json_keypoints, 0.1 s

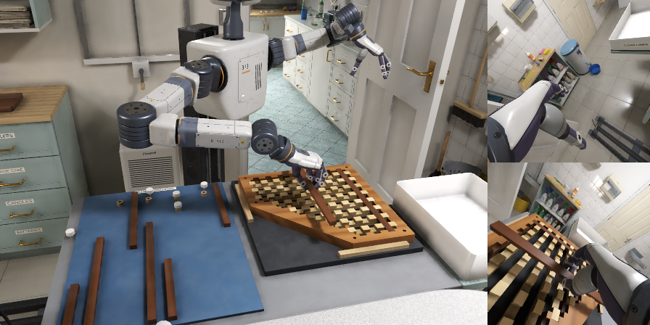R 514 -262 102, 16 14 -98, 65 73 21, 13, tips 16 34 124, 24 62 125, 6 61 125, -10 43 56, -22 42 51. L 451 299 279, 0 0 -100, -96 -30 0, 96, tips 15 12 123, 21 -106 124, 4 -106 125, -13 -107 122, -28 -104 102. Base. Camera 921 -1163 700, -51 72 -48, 81 58 1
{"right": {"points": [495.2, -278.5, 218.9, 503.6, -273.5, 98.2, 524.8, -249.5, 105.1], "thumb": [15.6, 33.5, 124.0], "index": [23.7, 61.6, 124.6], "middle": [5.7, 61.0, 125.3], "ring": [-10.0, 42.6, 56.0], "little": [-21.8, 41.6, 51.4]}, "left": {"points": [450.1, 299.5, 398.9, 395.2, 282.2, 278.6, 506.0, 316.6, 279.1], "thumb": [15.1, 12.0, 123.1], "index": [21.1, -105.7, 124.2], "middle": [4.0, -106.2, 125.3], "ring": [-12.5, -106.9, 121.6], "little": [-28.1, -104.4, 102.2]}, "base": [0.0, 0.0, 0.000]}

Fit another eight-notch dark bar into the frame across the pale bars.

{"right": {"points": [535.4, -240.9, 217.8, 552.1, -228.0, 99.3, 564.9, -213.5, 104.3], "thumb": [17.1, 52.0, 117.5], "index": [22.3, 52.9, 121.9], "middle": [5.4, 51.2, 121.3], "ring": [-10.5, 42.1, 56.3], "little": [-21.1, 40.7, 52.2]}, "left": {"points": [449.9, 299.9, 398.9, 395.1, 282.6, 278.6, 505.9, 316.9, 279.1]}, "base": [-0.2, -0.2, 0.000]}
